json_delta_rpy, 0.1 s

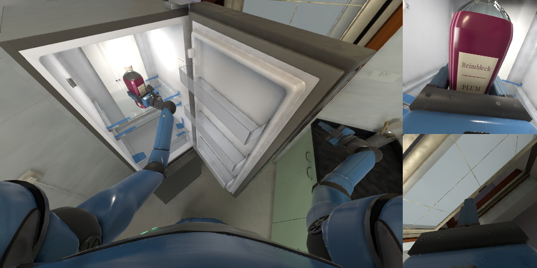R 617 -652 354, 95 24 -21, -30 44 -85, 0. L 725 373 478, 50 86 10, 86 -50 -1, 73. Base. Head 2 53. Camera 106 2 915, 60 2 -80, 3 -100 0

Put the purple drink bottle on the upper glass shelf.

{"left": {"position": {"x": 12.0, "y": 16.9, "z": -0.6}, "rotation": {"roll": -0.1, "pitch": 0.0, "yaw": 1.0}, "grip": 0.74}}
